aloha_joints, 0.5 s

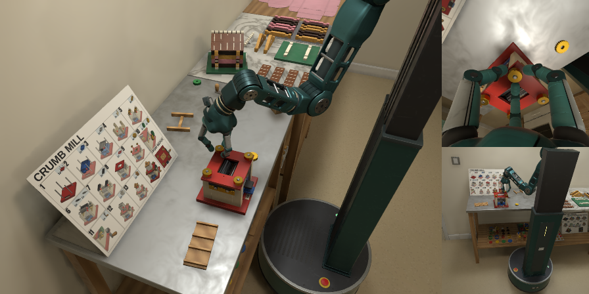R joints -49 13 110 -19 -87 -156, 380 287 992, 1 0 -100, -94 -33 0, 33, tips 0 -25 153, 21 12 153, -22 13 152. Torso joints 797. Base. Camera 89 965 1700, 28 -67 -69, -92 -39 0
[-0.851, 0.235, 1.920, -0.328, -1.524, -2.723, 0.22, 0.000, -0.025, 0.153, 0.021, 0.012, 0.153, -0.022, 0.013, 0.152, 0.797, 0.000, 0.000, 0.000]

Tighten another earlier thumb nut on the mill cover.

[-0.851, 0.236, 1.920, -0.329, -1.525, -2.720, 0.06, 0.000, -0.016, 0.151, 0.012, 0.007, 0.150, -0.011, 0.006, 0.150, 0.797, 0.000, 0.000, 0.000]
